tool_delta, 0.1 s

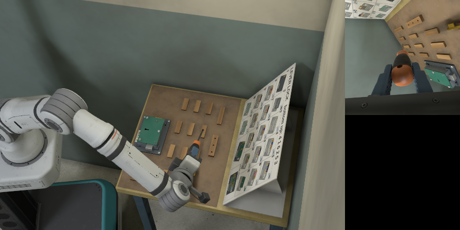R -53 1376 767, 21 50 84, -56 77 -32, 32. Base. Camera 1544, -7 83 55, 100 8 0

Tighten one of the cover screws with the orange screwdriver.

R457483501476505452468 B500500500
